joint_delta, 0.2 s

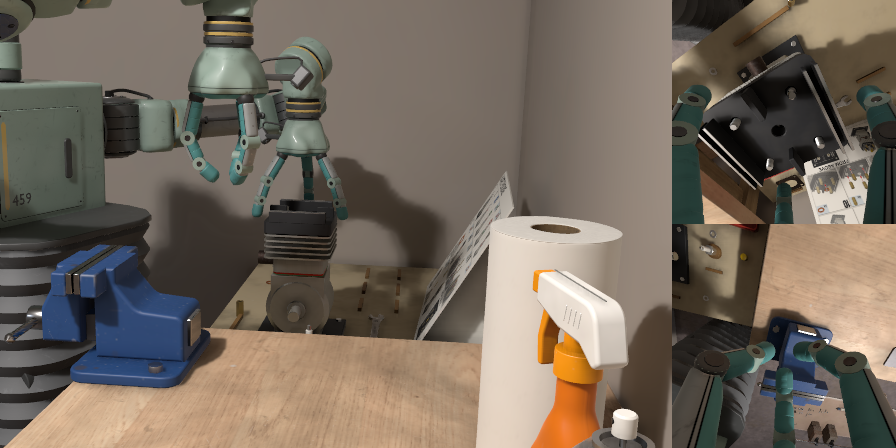R joints 123 18 -99 85 -98 116 -68, 481 -57 349, 0 0 -100, 11 -99 0, 22, tips 0 -19 146, 16 10 147, -16 10 146. L joints 91 63 -67 124 -132 142 119, 380 316 236, 1 1 -100, -37 93 0, 142, tips 0 82 147, 71 -41 147, -71 -41 147. Torso joints 294. Base. Camera 1046 -886 494, -44 88 -21, 89 45 3

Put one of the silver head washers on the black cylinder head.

R500500500500500500500501t500500500i499500500m500500500 L541493490484505531478500t500500500i499500500m500500500 B500500500
